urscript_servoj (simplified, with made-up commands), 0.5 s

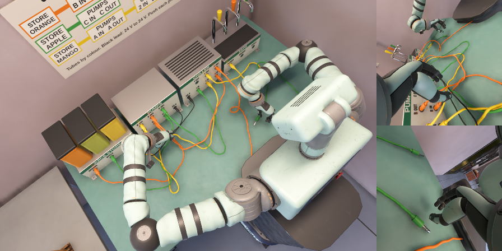R joints 72 47 -68 122 154 -124 -66, 279 -121 55, -5 9 -100, -94 -33 1, 19, tips 13 23 104, 18 55 105, 3 56 105. L joints 67 93 -59 108 150 -71 -52, 450 295 148, 12 -1 -99, 1 100 -1, 39, tips 13 -14 105, 17 -65 105, 3 -65 105. Torso joints 209. Base. Camera 68 358 1104, 36 -17 -92, -64 -76 -10
right: servoj([1.2573, 0.8165, -1.1915, 2.1290, 2.6961, -2.1608, -1.1596])
right: rq_move(194)
right: set_thumb([0.013, 0.023, 0.104])
right: set_index([0.018, 0.055, 0.105])
right: set_middle([0.003, 0.056, 0.105])
left: servoj([1.1686, 1.6278, -1.0249, 1.8776, 2.6184, -1.2436, -0.9125])
left: rq_move(133)
left: set_thumb([0.013, -0.014, 0.105])
left: set_index([0.017, -0.065, 0.105])
left: set_middle([0.003, -0.065, 0.105])
set_torso([0.209])
set_base([0.000, 0.000, 0.0000])

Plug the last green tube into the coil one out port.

right: servoj([1.2571, 0.8166, -1.1918, 2.1263, 2.6975, -2.1619, -1.1616])
right: rq_move(192)
right: set_index([0.017, 0.055, 0.105])
left: servoj([1.1692, 1.6255, -1.0253, 1.8748, 2.6188, -1.2461, -0.9113])
left: rq_move(132)
left: set_thumb([0.014, -0.014, 0.105])
left: set_index([0.017, -0.065, 0.106])
set_base([0.023, 0.001, 0.0018])
